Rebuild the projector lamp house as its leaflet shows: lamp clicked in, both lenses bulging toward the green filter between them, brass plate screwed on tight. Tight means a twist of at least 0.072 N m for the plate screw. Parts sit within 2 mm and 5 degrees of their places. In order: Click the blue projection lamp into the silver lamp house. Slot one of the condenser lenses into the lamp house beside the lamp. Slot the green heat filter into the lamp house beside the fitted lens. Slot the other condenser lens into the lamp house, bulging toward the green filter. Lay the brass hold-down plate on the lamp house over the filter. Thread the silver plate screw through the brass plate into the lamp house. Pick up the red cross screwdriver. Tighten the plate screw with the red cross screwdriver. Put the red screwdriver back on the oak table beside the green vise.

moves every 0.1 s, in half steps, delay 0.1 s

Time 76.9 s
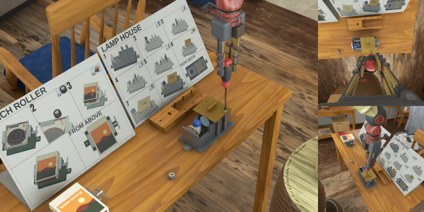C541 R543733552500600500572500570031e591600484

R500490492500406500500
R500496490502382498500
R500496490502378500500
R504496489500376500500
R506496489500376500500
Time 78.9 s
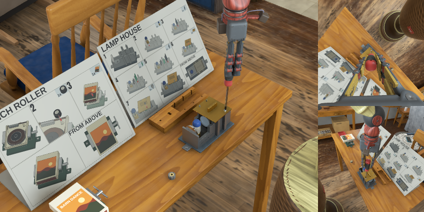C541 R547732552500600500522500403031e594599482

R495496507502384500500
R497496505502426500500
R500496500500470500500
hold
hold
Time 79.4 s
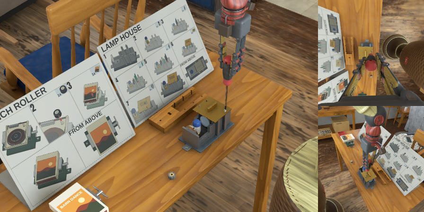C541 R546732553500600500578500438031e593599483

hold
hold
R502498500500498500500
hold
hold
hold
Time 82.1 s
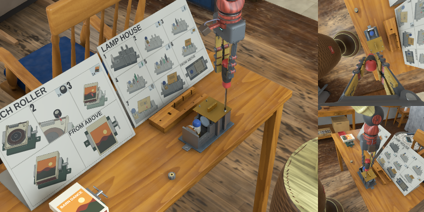C541 R544733550501600500460501592031e592600483

R503506506500626502500
R503506507500626502500
R505504505500618502500
R505498503500576502500
R504490499500524502500
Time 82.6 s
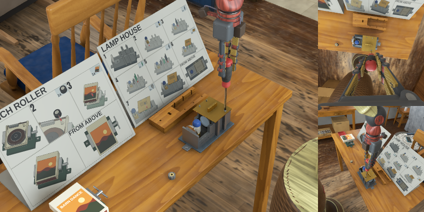C541 R543733552501600499562500578031e591600484

R501490496502458502500
R500490492502406500500
R502496489502380500500
R500496490500376500500
R502498491500376500500
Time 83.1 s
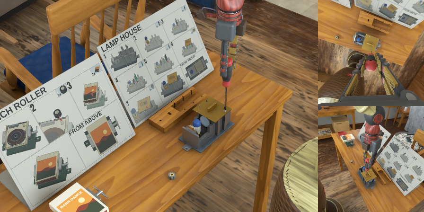C541 R543732551500600500526500597031e592600482

R505496493500376498500
R509496492500376498500
R509496492500376500500
R511496494500376500500
R512496498500376500500
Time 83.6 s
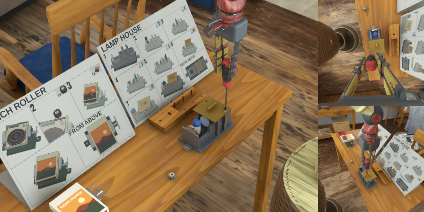C541 R544732549500600500426500567031e593599481

R512496500502376500500
R511498502502376500500
R509498502502376498500
R509498504502376498500
R507496505502376498500
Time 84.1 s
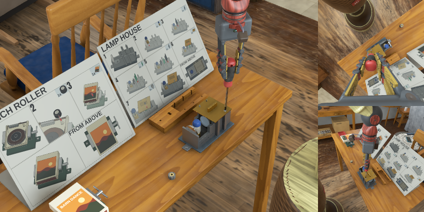C541 R546732549500600500406500465031e594599481

R507496505500376500500
R503496507500374500500
R503498507500374500500
R501496508502376500500
R499496506502376500500
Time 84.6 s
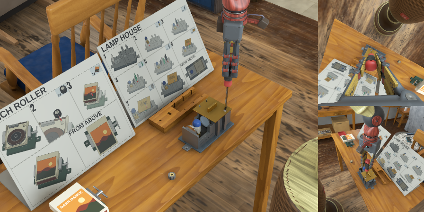C541 R547732551500600500490500401031e594599482

R497496507502376500500
R497498505502384500500
R498496502502424500500
R500496500
R502496498500494500500
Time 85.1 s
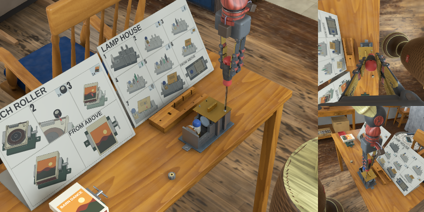C541 R546732553500600500576500435031e593599483

hold
hold
R502506498
R501512496500508500500
R505510493498548500500
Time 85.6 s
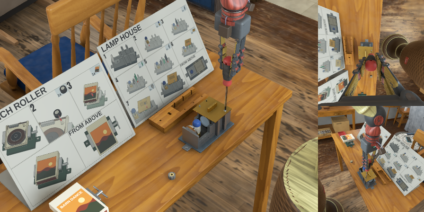C541 R546733553500600500578500438031e593600483

R507506493498594502500
R507506493498620502500
R505506493498626502500
R502506491498626500500
R502506491498626500500
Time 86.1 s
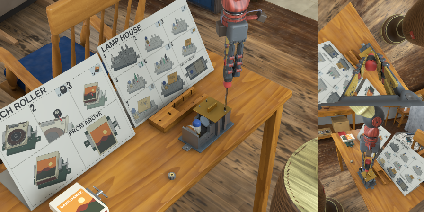C541 R547733551500600500514500401031e593600483

R500506492500626502500
R500506492500626502500
R500506492500626502500
R499506494498626502500
R497506496498626502500
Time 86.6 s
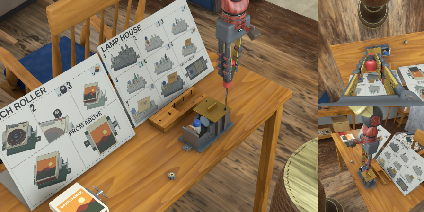C541 R546733550500600500418500443031e593599482

R497506496498626500500
R495506497500626500500
R498506498500626502500
R498506500500626502500
R500506502498626502500
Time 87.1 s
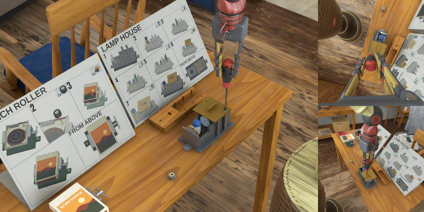C541 R544733550501600500412501548031e592599482

R500506502498626502500
R501506504500626502500
R501506504500626502500
R503506504500626502500
R505506503500626502500
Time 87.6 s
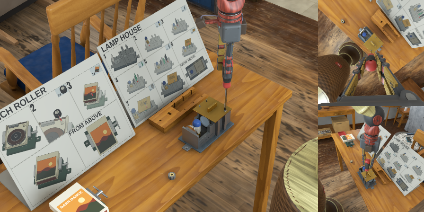C541 R544733551500600500503500600031e592600483

R505506503500618502500
R505498503500576500500
R504492499500524500500
R503490495500458500500
R501490494500408500500
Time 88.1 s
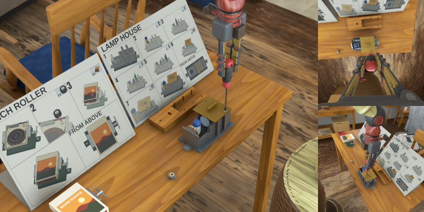C541 R544733552500600500571500571031e592600484

R500494492500382500500
R501496494500376500500
R503496493500376500500
R505496493500376500500
R507498493502376500500
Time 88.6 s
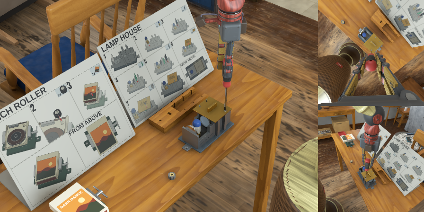C541 R544732550500600500483500598031e592599482

R509498494502376500500
R509496496500376500500
R508496499500376498500
R508496499500376498500
R508498500502376500500
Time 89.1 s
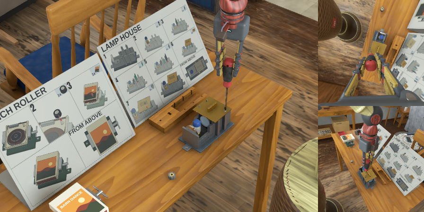C541 R545732549500600500404500529031e593599481

R508496500500376500500
R509496502500374500500
R507496505502374500500
R505498505502376500500
R505496505502376498500
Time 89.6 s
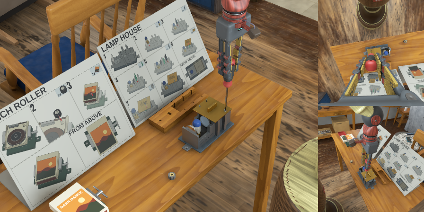C541 R547732550500600500431500428031e594599481

R503496506502376498500
R501496506502376500500
R501498504500376500500
R499496504500376500500
R499496504500382500500
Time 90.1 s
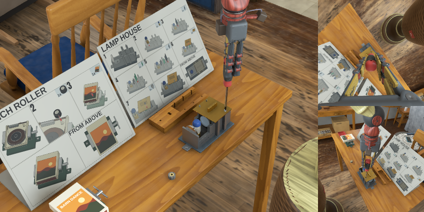C541 R547732552500600500533500406031e594599482

R498498502502424500500
R500498500502470500500
hold
hold
R502504498498500500500
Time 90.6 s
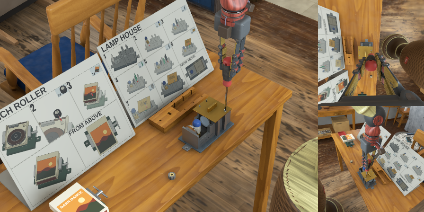C541 R546732552500600500578500437031e593599483

R502512498498506500500
R504510497500548502500
R506506497500594502500
R505506495500620502500
R503506495498626500500
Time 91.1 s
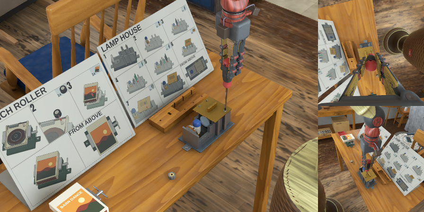C541 R546733552500600500555500416031e593600483

R503506495498626500500
R503506493500626502500
R503506493500626502500
R501506494500626502500
R499506494500626502500
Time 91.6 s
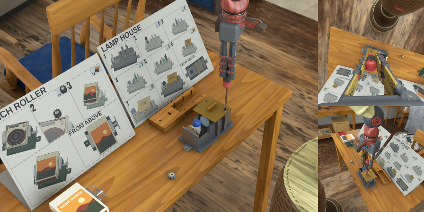C541 R546733551500600500450500413031e593599482

R499506496500626500500
R499506496500626500500
R500506498500628502500
R500506498500628502500
R500506498500626502500
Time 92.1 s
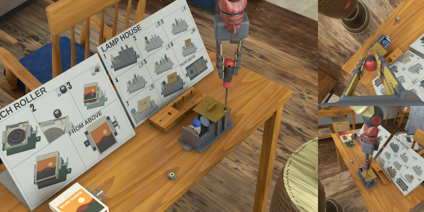C541 R545733550501600500400501506031e593599482

R498506500500626502500
R498506500500626502500
R500506502500626502500
R501506504500624502500
R503506504500610502500
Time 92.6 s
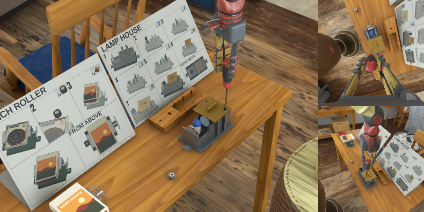C541 R544733551501600500460501592031e592600483

R503506504500594502500
R504506501500586502500
R504506501502584502500
R504506501502584502500
R504506501502580502500
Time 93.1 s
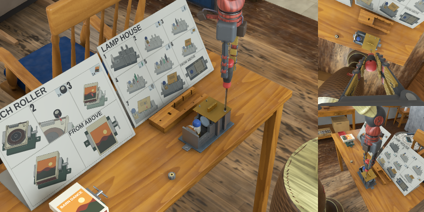C541 R544733552501600499542501591031e592600484

R504506501500554502500
hold
hold
hold
R502504498502492500500
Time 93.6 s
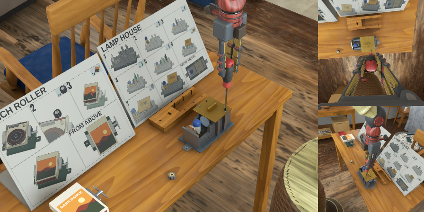C541 R544733552500600499572501570031e592600484

R502500498502480500500
R504484497502474500500
R504466497500470500500
R499452494500454500500
R493454487500434500500
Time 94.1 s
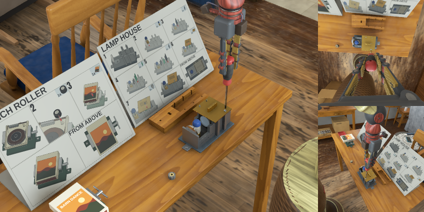C541 R544730552500600500556500583031e593599482

R481466473502418500500
R468478461500410500500
R457488447500402500500
R452494438498396500500
R447496433500390500500
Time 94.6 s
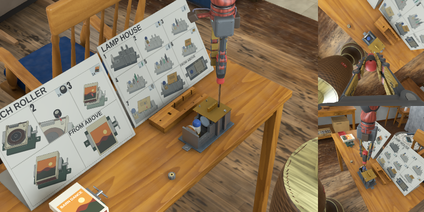C541 R537724543501600501482500598031e594597476

R446498431500386500500
R444498431498384500500
R446498431498384500500
R444496431498384500500
R444496431498384500500
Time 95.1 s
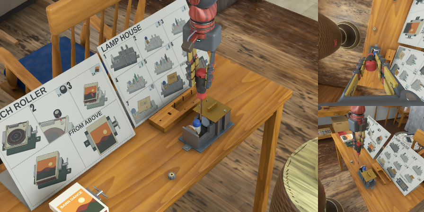C541 R522724525501600501407500537031e592596471

R444496431498384500500
R446498431498384502500
R446498431498384502500
R446498431500384502500
R444496431500384500500
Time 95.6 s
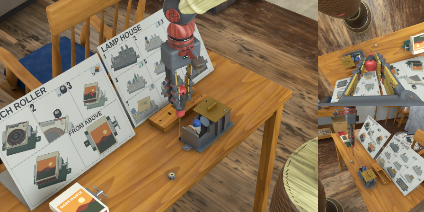C541 R508724507500600501421501439031e587597468

R444496431500384500500
R444496431498384500500
R444496431498384500500
R444496431498386502500
R447496433498388502500
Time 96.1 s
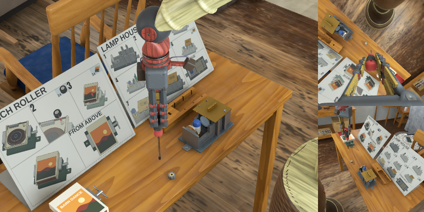C541 R493724490501600501512500401031e580598465

R454498439500396502500
R457500445500402502500
R462512450500398500500
R465522456498390500500
R475540466498388500500
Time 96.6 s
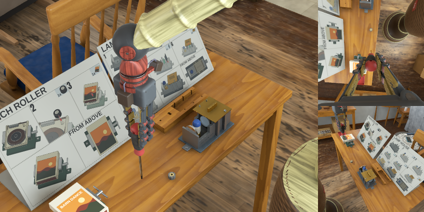C541 R481726475501600501587500450031e571601462

R481550477500388502500
R493560487500396502500
R499562494500404502500
R504562499500412502500
R504556499500422502506
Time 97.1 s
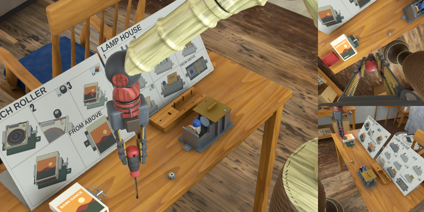C541 R477741470501600500592499539031e561606461

R504548499500440500500
R504540499500458500500
R502538502500478502500
R502538502500492502500
R497524507
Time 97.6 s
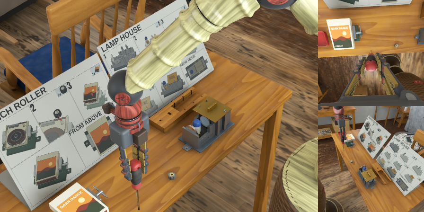C541 R477753471500600500569500572031e555612462

R490508514
R502500500
R502500500
hold
hold
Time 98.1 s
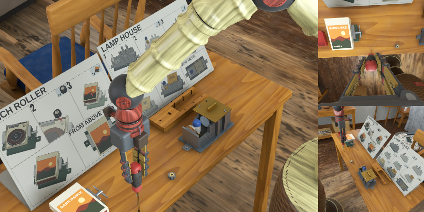C541 R477755471500600500569500572031e553613462

hold
R497496507
R490498514
R482500522
R476502525
R469508530
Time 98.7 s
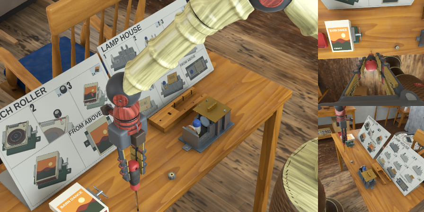C541 R475755473500600500569500572031e552614463

R466514535
R463522540
R465528539
R469534538
R472540534
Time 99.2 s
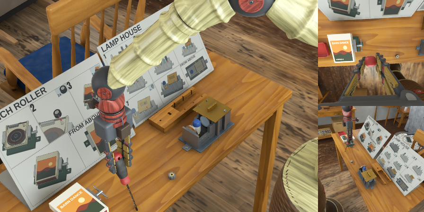C541 R465758482500600499569501572032e544620468

R469540532
R471538532
R473540531
R475544527
R478548524
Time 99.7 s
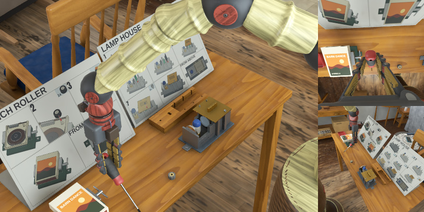C541 R457769490501600499569500572032e534630473

R482550522
R485550517
R488548514
R492544510
R495542507
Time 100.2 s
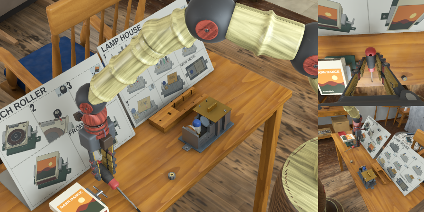C541 R451783496501600499569500572032e526641477

R499536504
R500530502
R500516500
R502504500
hold
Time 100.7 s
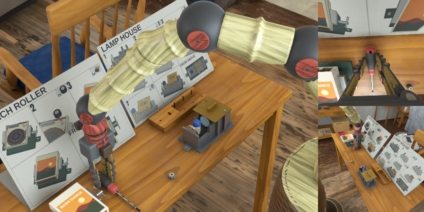C541 R450792497500600500569500572031e523647479

hold
R504498499500500500520
hold
hold
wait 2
R502496500
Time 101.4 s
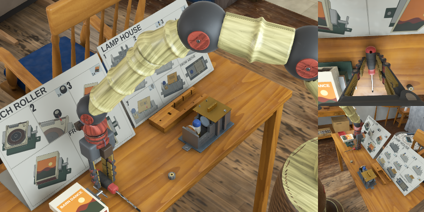C541 R450792497500600500569500572037e523647478

hold
hold
R502484500
R502460500
R502430500500500500518
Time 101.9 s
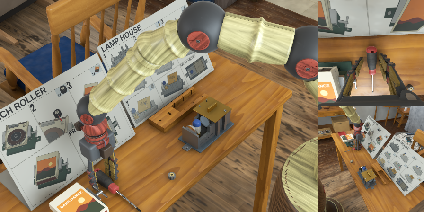C541 R450792497500600500569500572051e523647478

R504408499
R502394500
R502392500
R504406499
R504426499
